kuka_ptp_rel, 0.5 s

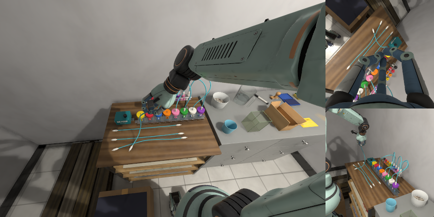R joints -16 -4 118 35 55 -22, 350 223 1175, 4 52 -85, 95 24 20, 9, tips 0 2 146, 16 9 146, -8 15 146. Torso joints 304. Base. Head -6 50. Camera 47 202 1552, 64 -7 -77, -11 -99 0

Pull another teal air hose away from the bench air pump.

PTP_REL {A1 10.79, A2 6.61, A3 8.44, A4 3.03, A5 -5.02, A6 -19.26}
GRIP(5.2)
